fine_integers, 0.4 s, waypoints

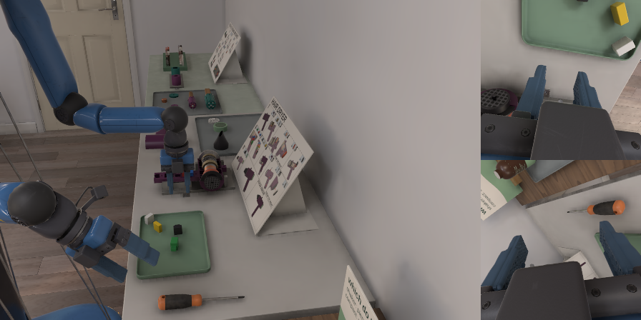R 486 -327 214, 68 13 -72, -73 21 -65, 94. L 487 131 95, 0 0 -100, -98 -18 0, 38. Base. Camera 711 -944 802, -3 87 -49, 100 4 1
48559,-32742,21402,-15797,18513,-4861,9400,48652,13055,9542,24155,-20060,-22,3773,0,0,0

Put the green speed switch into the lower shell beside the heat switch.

48560,-32765,21392,-15796,18510,-4853,9400,49206,5045,8311,13767,-28176,32,3772,13,-7,-1
